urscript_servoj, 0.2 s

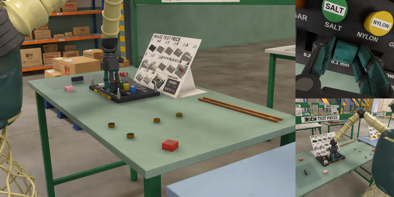R joints 121 -3 38 97 -50 -41 75, 693 124 39, 0 0 -100, -15 -99 0, 47. Torso joints 680. Base. Camera -268 -1333 466, 61 75 -27, 77 -64 -3
servoj([2.1053, -0.0569, 0.6600, 1.6890, -0.8770, -0.7153, 1.3035])
rq_move(148)
set_torso([0.680])
set_base([0.000, 0.000, 0.0000])

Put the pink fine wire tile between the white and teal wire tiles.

servoj([2.1179, -0.0407, 0.6808, 1.6973, -0.8848, -0.7382, 1.3103])
set_base([0.000, 0.000, 0.0001])
